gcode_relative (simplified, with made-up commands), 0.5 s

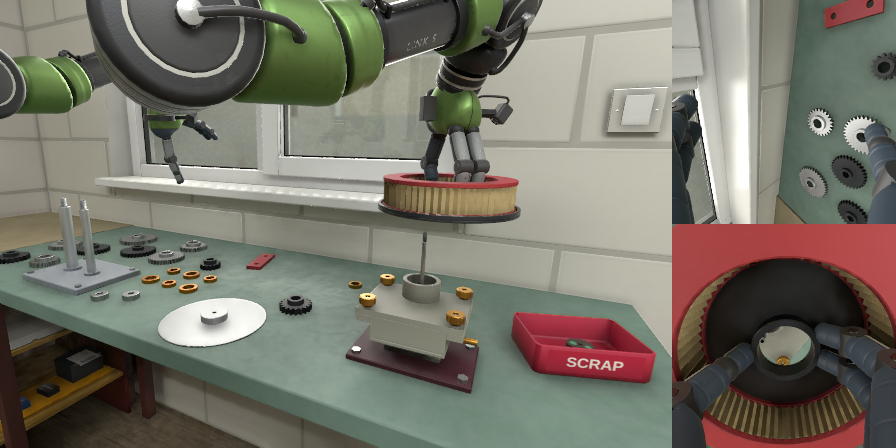R 412 -367 249, 0 -1 -100, -77 -64 1, 46, tips 0 -32 145, 12 32 147, -12 32 147. L 563 260 288, 69 1 -72, -72 1 -69, 126, tips 0 75 145, 12 -74 147, -12 -74 147. Base. Camera -121 -441 315, 89 41 -21, 42 -91 2

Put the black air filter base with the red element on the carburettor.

T1 G91 G1 X3.6 Y13.3 Z-73.1 A0.1 B-0.1 C0.0 S31.7
T2 G91 G1 X0.0 Y0.4 Z-0.1
